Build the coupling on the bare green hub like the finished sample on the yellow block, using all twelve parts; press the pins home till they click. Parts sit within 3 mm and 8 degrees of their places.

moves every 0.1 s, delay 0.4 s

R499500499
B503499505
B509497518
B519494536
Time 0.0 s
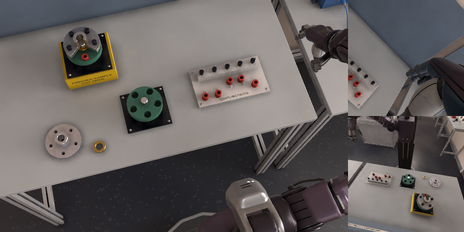C568 R586743392500600500467500594081t513490603i518589604m503590605r489590602l476588586e636715320

B527492552
B534491563
B536490568
B536490568
B531491561
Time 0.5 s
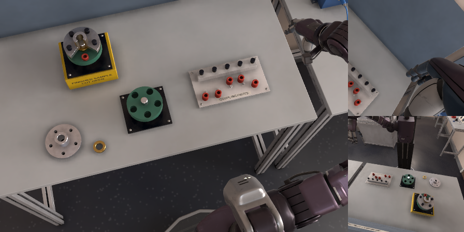C568 R575742402500600500458499591081t513490603i518589604m503590605r489590602l476588586e630715336

R499499498 B525493548
B517495533
B508498515
hold
hold
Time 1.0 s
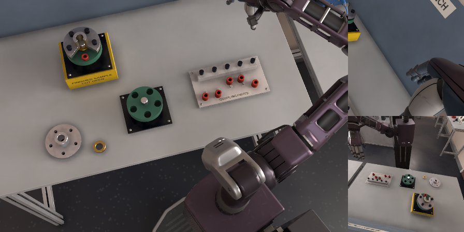C568 R543743423500600500441500580081t513490603i518589604m503590605r489590602l476588586e614715366

hold
hold
hold
hold
hold
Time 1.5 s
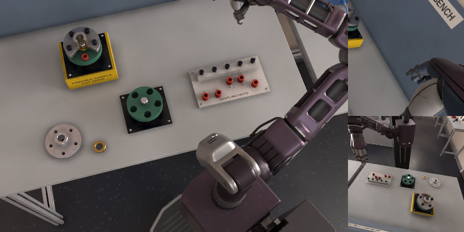C568 R536742425500600500437500578081t513490603i518589604m503590605r489590602l476588586e607715374

hold
Rr500499500
Ri501500500m501500500r500483501l501493503
Ri502500500r501456489l503469505
Rm502500500r502447464l506449489
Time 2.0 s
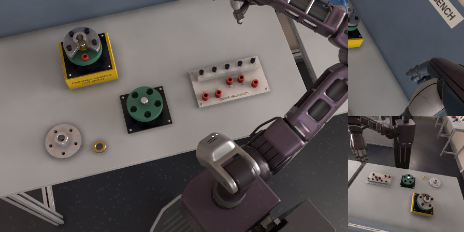C568 R536743426500600500437500578081t513490603i518589604m503590605r489590602l476588586e607715375

Rr502464455l505454464
Rr501487466l504477460
Rl501497475
Rr500500496l500500494
R498501499t500505501i500493501m500494500r500500498l500500498
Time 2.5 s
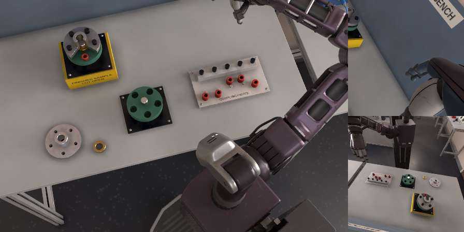C568 R536743426500600500437500578081t513490603i520589604m505590605r491535571l482536576e607715375

R494509497500498500500t500512501i500485501m500488500
R490519494500497500500t500512501m500488500
R485532491500495500500t500512500i500489500m500488500
R482540489500493500500t500512500i500489500m500488500
R482546487500492500500t500512500i500488500m500488500
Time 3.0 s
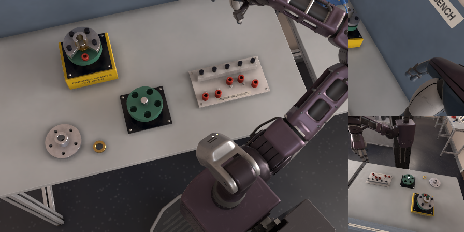C568 R535744425500600500437500577075t513495604i520581606m505584605r491534556l482533551e607715375

R483548485500492500500t500512500i500490500m500488500
R486549483500492500500t500509499i500497499m500496499r500500499l501500499
R489548483500492500500t500502500i500498500m500496500r500501500l501500500
R492549482500492501500t500501500i500498500r500501500
R494549481500492501500t501513497i499491499m500492498r500500499l500500499
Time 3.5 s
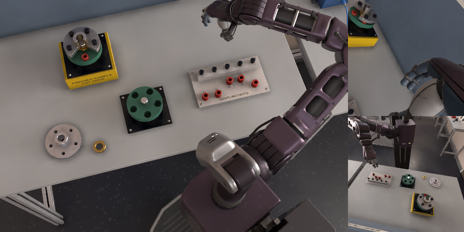C568 R528765420500600500428500569038t513513605i520563605m505565605r491534556l482533550e607721379

R497549479500492500500t500501500i500499500m500499500r500499500l500500499
R500549479500492500500l499500500
R502548478500492500500r500500501l500500501
R504548479500492500500
R506545481500493500500
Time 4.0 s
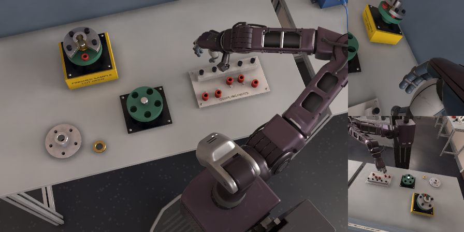C568 R524788412500600500420500560023t513523603i519557605m505558604r492534555l482533550e607729383

R505541484500494500500
R503534489500496500500
R501524494500497500500
R500513498
hold
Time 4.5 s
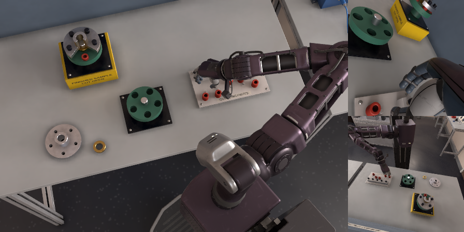C568 R526812402500600500412500548030t513518604i520560605m505561605r492534556l482533550e609743385

R499500499
hold
R499501499
R498506499
R498512499t500505500i500495500m500494500
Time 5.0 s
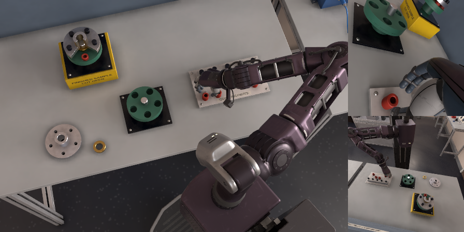C568 R527820400500600500411500545030t513518604i520560605m505561605r492534556l482533550e608746386

R498515499m500490500
R499514499t500505500i500495500m500495500
R499508499t500504500i500495500m500495500
R499503499t500504500i500495500
Rt500499500i500499500m500499500
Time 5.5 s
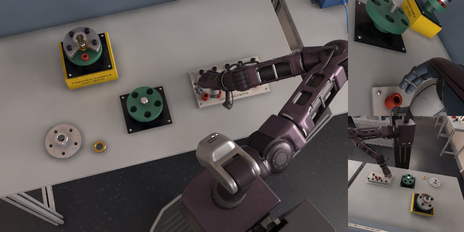C568 R527824399500600500411500545026t513520604i520558605m505558605r492534556l482533550e606746388

Rt500504499i500499499m500498499r500500499l500500499
R499499499t501509497i499497498m500496498r500500497l501500498
R499496499t501512497i499495499m500495498
R499485500i499495499l501500498
R499474500i500494499m499494498r500500498l501500498
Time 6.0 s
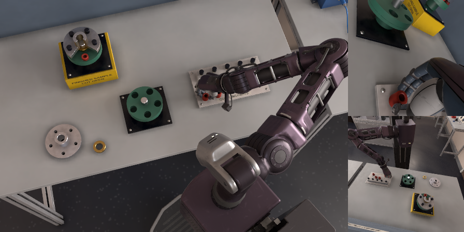C568 R527827399500600500411500545018t513522605i520554606m505553606r492534556l482533550e604747389

R494461503500499500500t501510497r500500498
R487455508500497500500r500500498l500500498
R473462517500496499500i499494498m500495498r500500498l500500498
R459476523500495499500
R447490520500495500500r500500498l500500498
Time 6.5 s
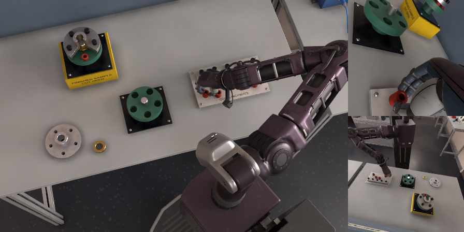C568 R527819400500600500411500545015t513525604i520553605m505552605r492533552l483533547e607745387

R442496512500495501500
R442500500500495501500
R444501489501495501500r500501499l500501499
R448503479501496501500
R455507474500496501500
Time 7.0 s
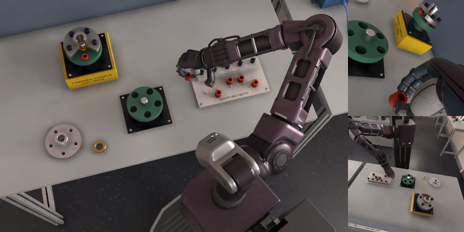C568 R508805408501600500407501538015t513525604i520553605m505551605r492533550l482533545e590726394

R471513480500497501500
R486517489500498501500r500501499l500501499
R496513496
hold
hold
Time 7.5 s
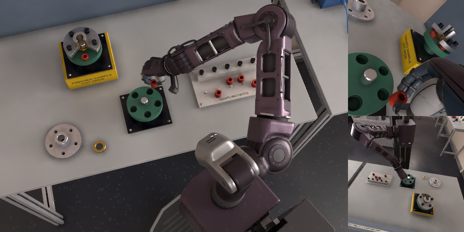C568 R483807401501600500405501530015t513525604i520553605m505551605r492534548l482534544e562725400

Rr499501499
hold
hold
R500500498
hold
R499499498
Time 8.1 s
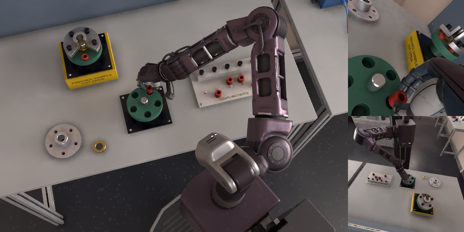C568 R481812399500600500404500529015t513525604i520553605m505551605r491536547l482535543e558730402

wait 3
R500501499500500501500
R501503499500500502500
R501503499
R500503499
R499504499
R499505499e497500500
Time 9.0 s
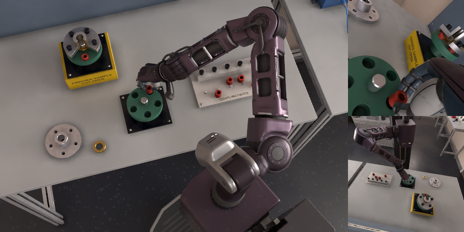C568 R481812399499600500404499529015t513525604i520553605m505551605r491536547l482535543e559731403

R500506499e496498500
R500506499e493496499
R500505498
hold
R500500499
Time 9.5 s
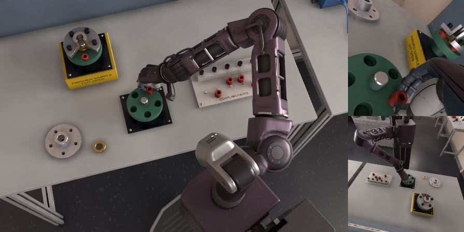C568 R481814399498600500404498529015t513525604i520553605m505551605r491536547l482535543e558732403

hold
Rt500508498i499495498m500496498
R500499499t500503500i500498500m500499500
R500498499t500499500i500501500m500501500
Rt500497500i500504500m500503500
Rt500495500i500505500m500505500
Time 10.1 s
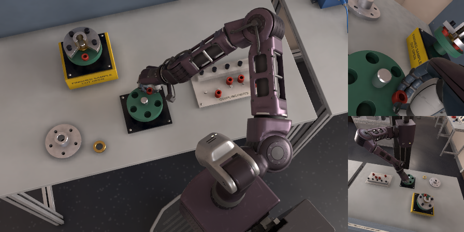C568 R481816399498600500404498529015t513525604i520553605m505551605r491536547l482535543e556732403

R499498499t500494500i500507500m500509500r500500503l500499503
R500495499t500497500i500505500m500507500r500499503
R503486499m500504500r500498506l501498505
R509478500r500500503l500499502
R526482503500502500500r500500503
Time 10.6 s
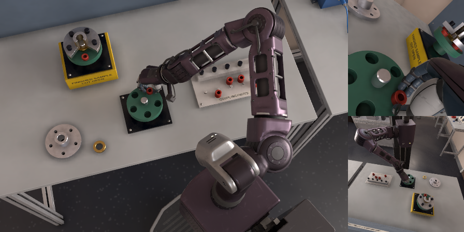C568 R481816399498600500404498529023t513520604i520557605m505555605r491536547l482535543e556731403

R544491507500504499500r500500502l500500501
R555498508500505499500
R557499505500505499500r500500502
R557500502500506499500l501500501
R558500501500506499500r500500501l501500501
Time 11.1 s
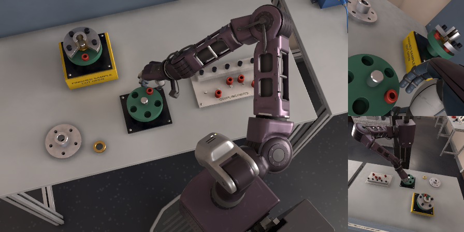C568 R488809401498600500405498531030t513518604i520561605m505561605r491535553l481533547e568725400

R558501499500505499500l501500501
R554504496500505498500r500499501l500500501
R546514495500505498500l500500501
R538524495500504498500
R525528497500503498500
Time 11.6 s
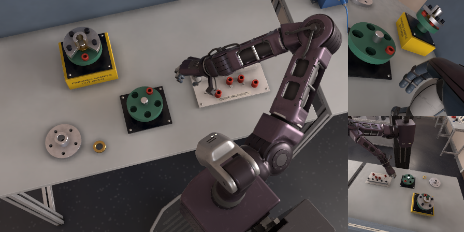C568 R515808403498600500408498540030t513518604i520561605m505561605r491534555l482533549e592727392

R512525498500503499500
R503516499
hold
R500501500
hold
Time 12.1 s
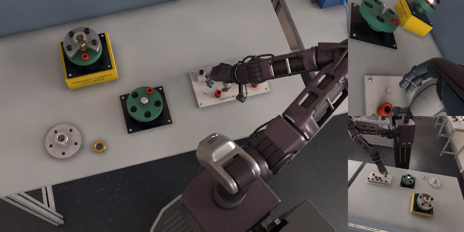C568 R537818402499600500412499547030t513518604i520561605m505561605r491534556l482533550e612736381

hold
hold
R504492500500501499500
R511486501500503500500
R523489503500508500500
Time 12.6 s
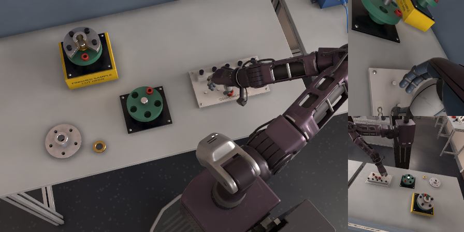C568 R538821402500600500412500548030t513518604i520561605m505561605r491534556l482533550e612738381

R531498504500511500500
R526507504500510500500
R515512502500507500500
R506509501
R501504500500501499500
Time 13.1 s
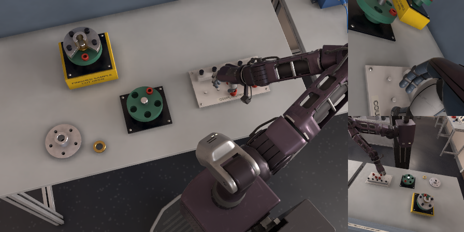C568 R543817403500600500415500552030t513518604i520561605m505561605r491534556l482533550e613731378

hold
hold
hold
hold
R499499500
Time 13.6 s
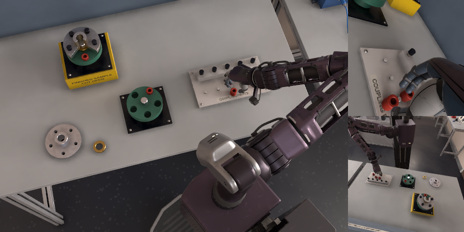C568 R551820404500600500421500561030t513518604i520561605m505561605r491534556l482533550e616732374

R498499500
hold
R499500500
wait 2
R499506499
R500512499
R500510500e504513500
Re505510497
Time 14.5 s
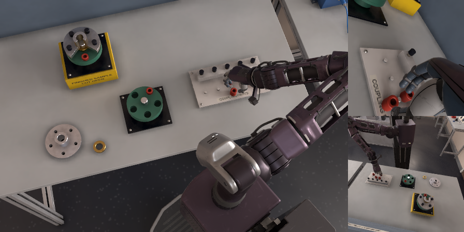C568 R550820404500600500421500561030t513518604i520561605m505561605r491534556l482533550e616732374

Re506509495
Re505509495
R499500499e505509495
R499502499t500508500i500492500m500492500e505508496
R498507499t500503500i500499500m500498500r500500499e503511499
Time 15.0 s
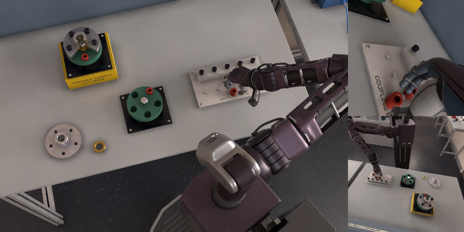C568 R551824404500600500421500561030t513518604i520561605m505561605r491534556l482533550e618737374

R499510499t500501500i500499500m500499500e500509502
Rt500503500i500495500m500495500
R499502499i500495500m500495500
Rt500504500i500495500m500495500
Rt500501500i499499500m500499500
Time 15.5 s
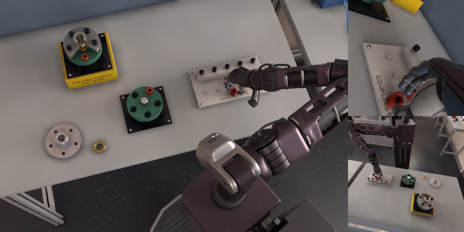C568 R550826404500600500421500561022t513522604i520557605m505557605r491534556l482533550e620742373

R499498500t501505499i499497499m500498499
R499494500t501510497i499495498m500496498r500500498l500500498
R499484500t501512496i499494498m500495497l501500498
R498471500500499500500m500495498r500500497
R493459502500496500500t501511497i499493498m500494498l501501498
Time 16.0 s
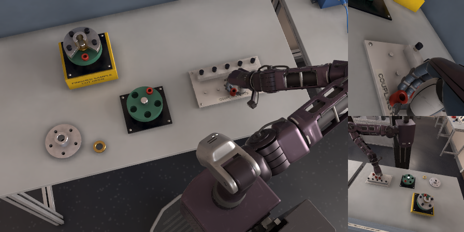C568 R551827404500600500421500561018t512523605i520554606m505554606r491533555l482533550e620742373

R483456505500494500500r500500498
R467465509500492500500r500500498l500500498
R453479512500491500500
R445491512500491500500i499494499r500500498l500500498
R442497510500492501500
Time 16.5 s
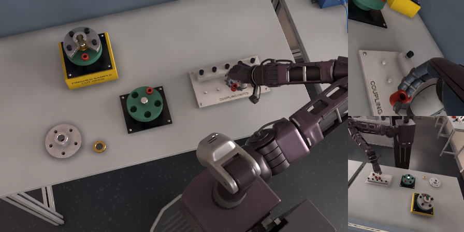C568 R550816404500600500420500559015t513525604i520553605m505553605r492533552l483533547e620735370

R442499506500492501500r500501498l500501498e459588531
R441499501500492500500
R440499496501491500500
R440500492501491500500e443528523
R442500489501491500500i499494498m500496498r500501499l500501499e448507522
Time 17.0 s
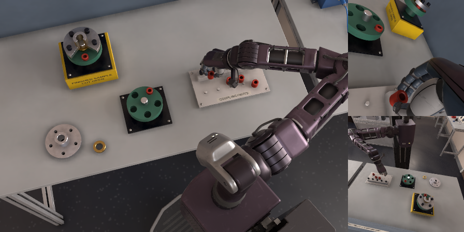C568 R524806410500600500411500546015t513525604i520553606m505552605r492533550l482534544e608765385

R443499485501492500500e450496521
R445500481500492501500e452492517
R447501478500492501500e453491513
R452504477500492501500r500501499e456497507
R459508478500493501500
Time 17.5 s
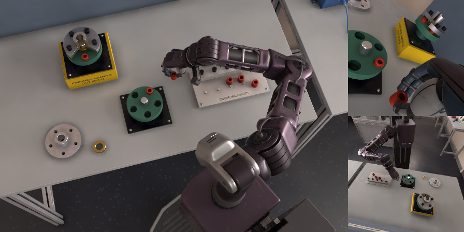C568 R495806407501600500405501531015t513525604i520553606m506552605r492535548l482535543e578778398

R474514485500495500500
R488516492501497500500
R497511496
R500503498500500501500
hold
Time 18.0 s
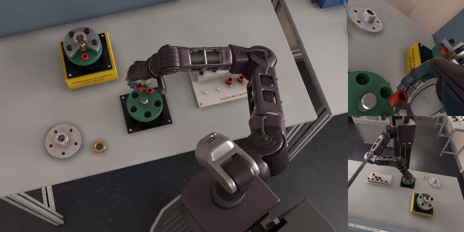C568 R472807398500600500402500519015t513525604i520553605m506552605r492536547l482535543e560777401

hold
R500500499
hold
hold
hold
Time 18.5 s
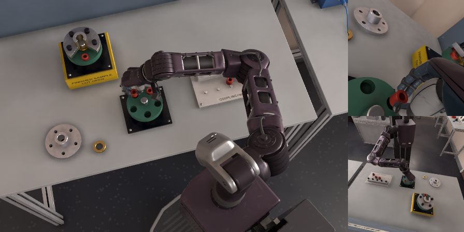C568 R469812396500600500401500516015t513525604i520553605m506552605r492536547l482535542e557779400

R501501499497500501500
R502502500495500502500
R501502501496500502500
R500503500
R500504498
R500505498
R500506499
